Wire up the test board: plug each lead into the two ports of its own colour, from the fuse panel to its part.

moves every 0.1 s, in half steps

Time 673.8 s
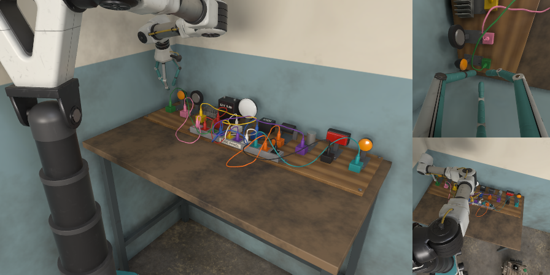C527 R457611605503594534410517460027t500479700i517510700m483510699e505528505

R501430442
R501448448t500501500
R498468464
hold
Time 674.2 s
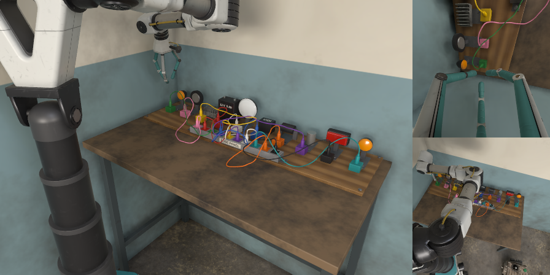C527 R457603598503594534410517459027t500480700i517510700m483510699e512524501

hold
R497496497
hold
hold
R506478481t500495500i505503500m495502500
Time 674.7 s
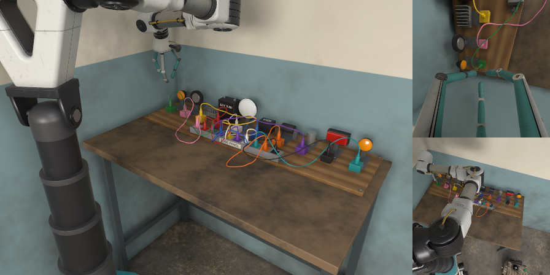C527 R457602596503594533410517459027t500480700i517510700m483510699e512524501

R518462464500502500500t500489500i510506500m491505500
R529448447499514502500t500485500i513508500m487508500
R538446438500526504500t500489500i510506500m490506500
R543450436501536507500e555480454
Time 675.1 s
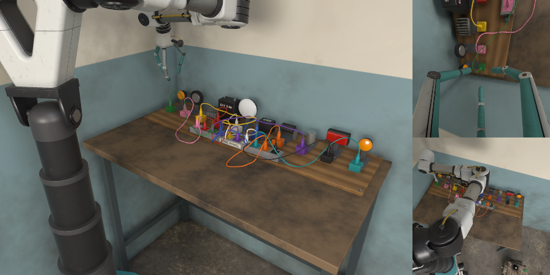C527 R462594589504594533407516467058t500465700i531518700m469518700e518522496

R548454434501542509500
R553456432502546510500
R557458429502548512500
R563462425502548510500
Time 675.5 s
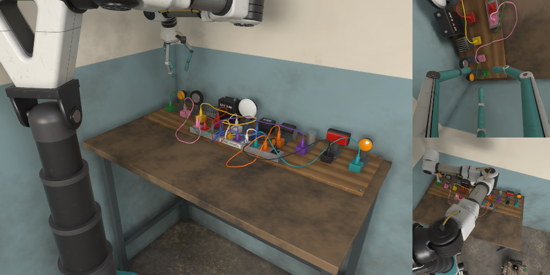C527 R471588578507594533401510491060t500464700i532518700m469518700e527519488

R568466423501548509500
R572470420501548509500
R574474419500550511500
R579476419502550512500
